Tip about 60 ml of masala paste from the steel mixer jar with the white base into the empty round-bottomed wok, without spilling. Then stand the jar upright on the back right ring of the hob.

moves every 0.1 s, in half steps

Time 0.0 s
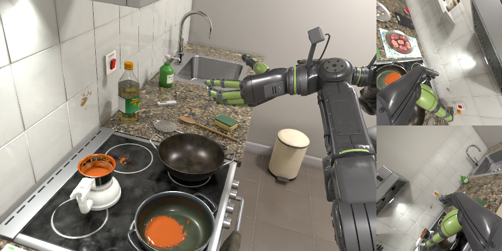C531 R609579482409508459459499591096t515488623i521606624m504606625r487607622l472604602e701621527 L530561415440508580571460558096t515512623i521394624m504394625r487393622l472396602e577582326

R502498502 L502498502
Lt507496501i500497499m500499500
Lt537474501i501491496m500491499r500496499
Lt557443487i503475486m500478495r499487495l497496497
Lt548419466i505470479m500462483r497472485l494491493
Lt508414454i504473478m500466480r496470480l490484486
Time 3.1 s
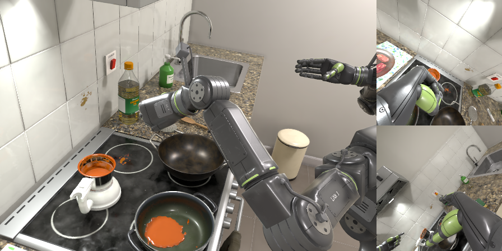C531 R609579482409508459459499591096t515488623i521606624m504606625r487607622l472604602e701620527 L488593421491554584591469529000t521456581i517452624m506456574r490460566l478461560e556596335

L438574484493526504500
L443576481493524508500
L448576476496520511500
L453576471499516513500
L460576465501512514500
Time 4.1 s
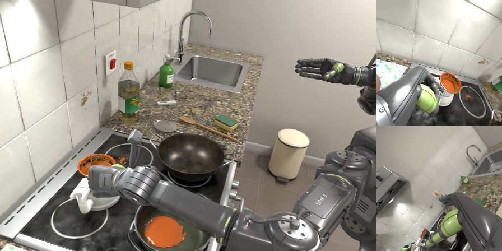C531 R609579482409508459459499591096t515488623i521606624m504606625r487607622l472604602e701621527 L462637404498558582600494506000t521456581i517452624m506456574r490460566l478461560e556607334

L486560462501484526500
L485556468499480527500
L490540480498482521500
L498516490498490511500
hold
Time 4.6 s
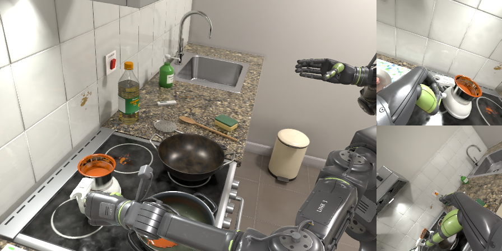C531 R609579482409508459459499591096t515488623i521606624m504606625r487607622l472604602e701621527 L458649396476555580597513520000t521456581i517452624m506456574r490460566l478461560e559611331

hold
hold
hold
hold
L502494502
hold
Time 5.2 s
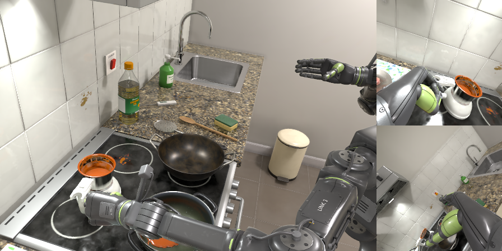C531 R609579482409508459459499591096t515488623i521606624m504606625r487607622l472604602e701621527 L457649396476556580597513520000t521456581i517452624m506456574r490460566l478461560e559610331

hold
L503498504500500502500
L501510514506496507500
L497520523509490514500
L486522521508484519500
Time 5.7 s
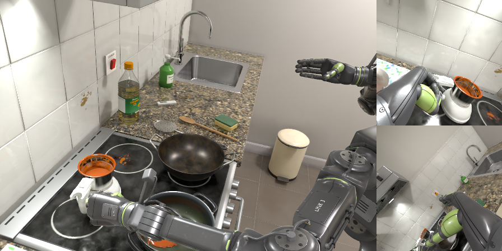C531 R609579482409508459459499591096t515488623i521606624m504606625r487607622l472604602e701621527 L457651399471552580596518524000t521456581i517452624m506456574r490460566l478461560e558612332

L472516514506482519500
L457510509502482518500
L446502507499484515500
L441500510496486511500
L436496517494488509500
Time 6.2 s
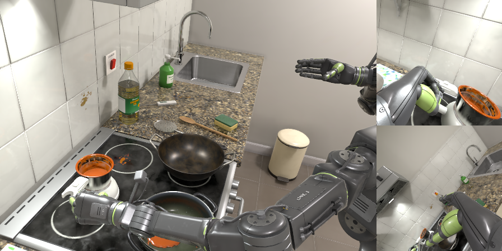C531 R609579482409508459459499591096t515488623i521606624m504606625r487607622l472604602e701621527 L442654402451545574587532538000t521456581i517454624m506456574r490460566l478461560e549612341

L432496526489490508500
L432498535490490510500
L434498544488492511500i500498501
L439498550490492510500
L448496554492494510500i500498501
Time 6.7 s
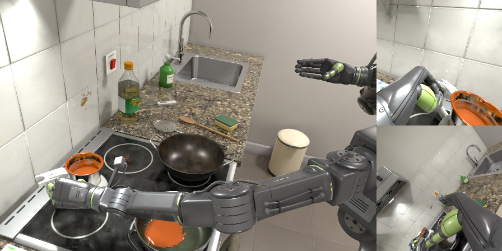C531 R609579482409508459459499591096t515488623i521606624m504606625r487607622l472604602e701620527 L423654412442547566581543540000t521456581i517452625m506456574r490460566l478461560e536614362

L457498556493494508500
L466498554495494505500
L478496543500496502500
L494490509510494498500
L510484478517492494500i499499500
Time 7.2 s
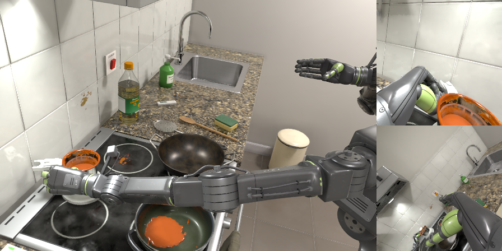C531 R608579483409508459459499591096t515488623i521606624m504606625r487607622l472604602e701620527 L416653420438544564578544545000t521456581i517452625m506456574r490460566l478461560e531618378

L521476455525492495500
L531470451532492495500i500499500
L538468466534492495500
L546470484536492495500
L554474503538492496500i500498501
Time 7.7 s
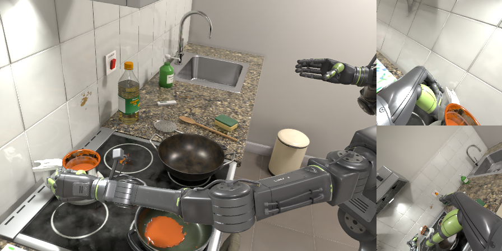C531 R609579482409508459459499591096t515488623i521606624m504606625r487607622l472604602e701620527 L425646412434527570575524562000t521456580i518454624m506456574r490460566l478461560e536614362

L560480514536490499500
L568486525535486499500
L576492529531484500500
L585498533524480497500
L591502536517474494500
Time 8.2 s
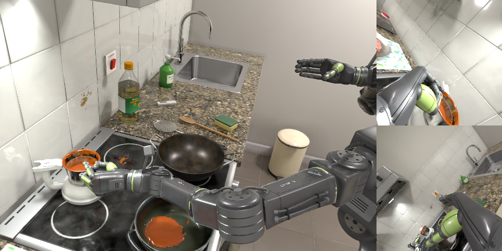C531 R609579482409508459459499591096t515488623i521606624m504606625r487607622l472604602e701621527 L444644419423510563564503577000t521456581i518452625m506456574r490460566l478461560e539613355

L596502539506472491500
L594502540498474488500
L560500524494484493500
L522500510
L502498500500498500500
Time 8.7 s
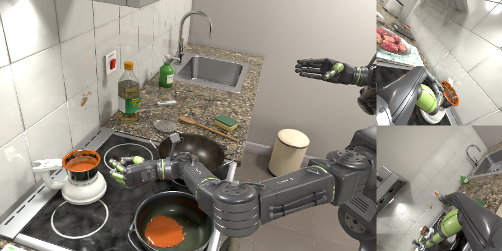C531 R609579482409508459459499591096t515488623i521606624m504606625r487607622l472604602e701620527 L459645425415516550551501586000t521456581i518452625m506456574r490460566l478461560e537613359

hold
hold
hold
L504496501t499501510i498487503m500499505r500500501
Lt496514532i498459503m499488524r499500513l500501506
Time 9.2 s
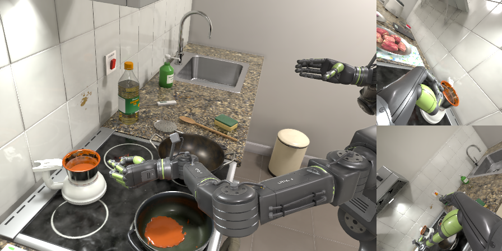C531 R609579482409508459459499591096t515488623i521606624m504606625r487607622l472604602e701620527 L459645425415516550551500586000t521456587i517445627m506456578r490460567l478461560e537613359

Lt496542540i501435492m498454539r497475542l499495528
Lt496569520i504437483m498424528r496438545l495461544
Lt498565495i503459480m499429506r498413519l492418520
Lt497538485i503482487l494426495
Lt499515490i502493494m500485494r501470489
